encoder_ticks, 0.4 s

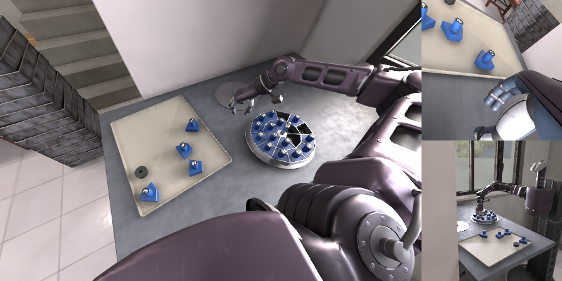R joints 110 75 -120 106 115 -48 -41, 447 -271 102, 0 -1 -100, 52 86 -1, 31, tips 13 18 105, 20 61 105, 6 61 105, -9 34 56, -18 33 50. Torso joints 622. Base. Head -20 57. Camera 116 -27 510, 51 -18 -84, -34 -94 0
3301,2905,677,3252,3357,1501,1580,31,13,18,105,20,61,105,6,61,105,-9,34,56,-18,33,50,622,0,0,2048,1820,2701

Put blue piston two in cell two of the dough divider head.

3193,2632,770,3095,3537,1406,1291,31,13,18,105,20,61,105,6,62,106,-9,34,56,-17,33,50,621,0,0,2048,1820,2701
